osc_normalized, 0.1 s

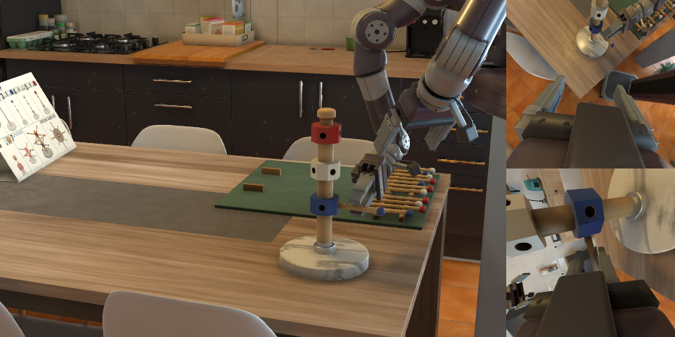R 421 -99 886, 67 61 -42, -27 -33 -90, 30. L 454 180 1099, 5 -62 -79, -100 -8 0, 94. Base. Camera 1072 1366 1445, -26 -92 -29, -96 27 -1

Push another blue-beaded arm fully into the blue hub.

[-0.031, -0.023, 0.018, 0.000, 0.000, 0.000, 0.37, 0.000, 0.000, 0.000, 0.000, 0.000, 0.000, -1.00, 0.000, 0.000, 0.000]
